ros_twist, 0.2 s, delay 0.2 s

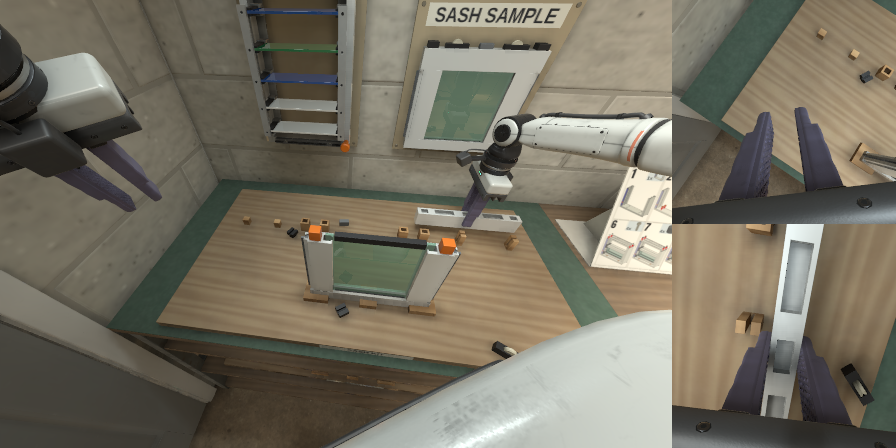R 466 -556 88, 1 0 -100, 88 -48 1, 25. L 480 131 362, 43 0 -90, 22 -97 11, 23. Base. Head -21 46. Camera 145 -30 568, 65 -25 -72, -36 -93 0

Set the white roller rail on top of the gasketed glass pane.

right_twist: {linear: {x: -0.051, y: 0.199, z: 0.128}, angular: {x: -0.01, y: 0.02, z: 0.00}}
right_gripper: {position: 0.000}
left_twist: {linear: {x: 0.000, y: 0.000, z: 0.000}, angular: {x: 0.00, y: 0.00, z: 0.00}}
left_gripper: {position: 0.023}
cmd_vel: {linear: {x: 0.000, y: 0.000}, angular: {z: 0.00}}
head: {pan: 0.00, tilt: 0.00}
